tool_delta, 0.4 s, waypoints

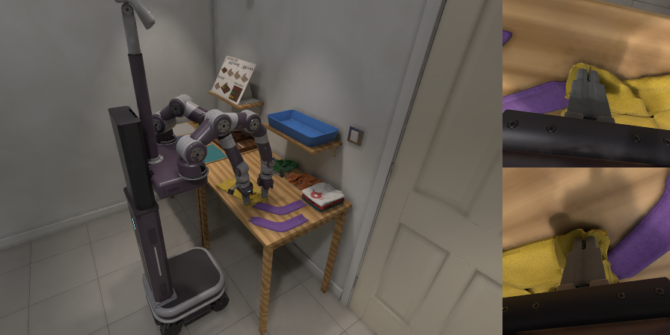R 92 922 1277, -5 100 -1, 38 1 -93, 3. L -5 922 1215, 14 98 10, -54 -1 84, 2. Base. Camera 951, 1 50 86, 100 -2 0

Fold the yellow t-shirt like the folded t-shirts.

R501503504500500501497 L500497503501501500501 B500500500
